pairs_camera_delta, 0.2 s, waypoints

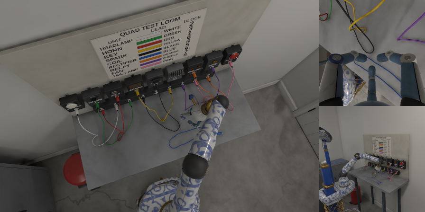R 146 68 1173, -52 33 79, 85 6 53, 26, tips 0 -21 132, 18 10 133, -19 11 133. Base. Camera 1225, 0 -32 -95

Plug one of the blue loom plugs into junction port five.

position x=+5 y=+11 z=+2 rotation rx=+0.0 ry=-1.4 rz=-10.6 grip=+1 thumb thumb_x=+0 thumb_y=-1 thumb_z=+0 index index_x=+0 index_y=+0 index_z=+0 middle middle_x=+0 middle_y=+0 middle_z=+0 | base forward=+0 left=+0 turn_left=+0.0
